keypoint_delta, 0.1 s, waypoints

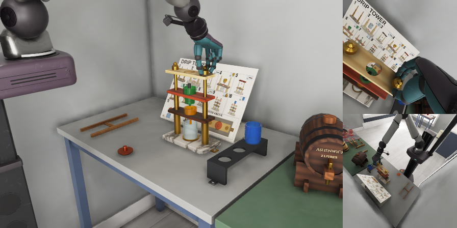R 107 228 1012, 0 100 0, 65 0 76, 31, tips 15 24 124, 24 70 125, 6 70 126, -10 40 66, -21 39 59. Base. Camera 526, -1 36 93, 100 4 0

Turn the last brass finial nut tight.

R501500500505500508493500493t500504501i500495500m500494500r500501500l500500500 B500500500
